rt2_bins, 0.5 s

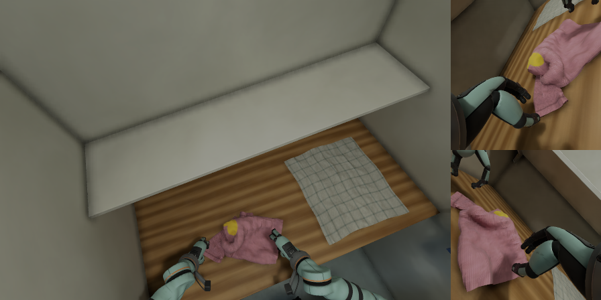R 442 -109 80, 34 5 -94, 94 3 35, 32, tips 13 17 104, 18 62 106, 3 62 105. L 535 134 68, 0 0 -100, -76 65 0, 32, tips 13 -17 104, 18 -61 105, 4 -62 105. Base. Camera 333 36 1003, 50 -15 -85, -45 -88 -11

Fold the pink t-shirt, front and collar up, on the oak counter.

0 114 147 107 125 175 82 152 128 128 128 128 128 128 128 128 128 132 124 110 128 128 111 152 128 128 128 128 128 128 128 128 128 128 128 128
